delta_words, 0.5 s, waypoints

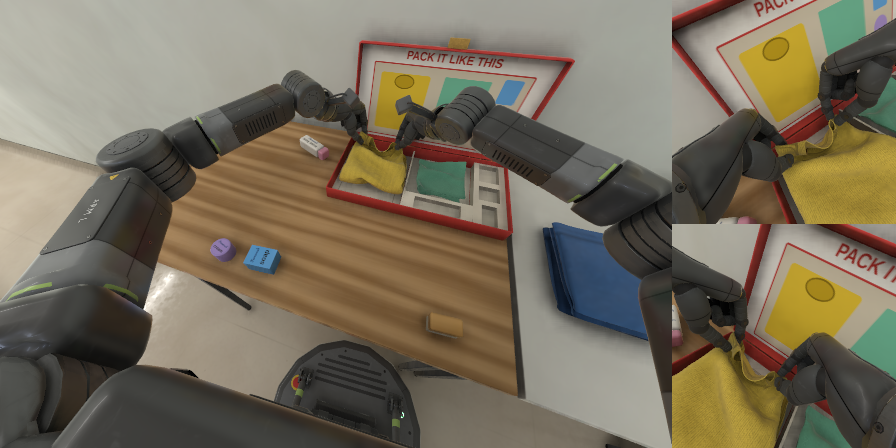R 154 390 514, -29 94 20, 10 -17 98, 0, tips 15 41 123, 17 55 124, 7 46 63, -10 43 56, -22 42 51. L 57 391 546, 35 94 -3, -53 17 -83, 0, tips 15 -40 123, 17 -54 124, 7 -45 63, -10 -43 56, -22 -42 51. Base. Camera 456, -3 83 56, 100 4 0

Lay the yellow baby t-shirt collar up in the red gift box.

R right 2 down 21 away 8 tipaway 2 tipright 1t503525487i505475487m500500500r500500501l500500500 L right 2 down 21 away 6 tipaway 3t504473487i505526486m500500500r500500500l501501501 B500500500
